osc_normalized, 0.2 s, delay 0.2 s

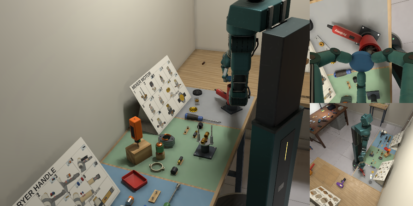R 322 -255 188, 4 -3 -100, -94 32 -5, 42, tips 0 -29 136, 26 15 136, -25 14 136. Base. Camera -738 1195 1134, 65 -55 -52, -68 -73 -8

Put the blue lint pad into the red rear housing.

[-0.012, -0.001, -0.019, 0.013, 0.003, -0.009, 0.63, 0.000, 0.000, 0.000, 0.000, 0.000, 0.000, 0.000, 0.000, 0.000, 0.000, 0.000, 0.000]
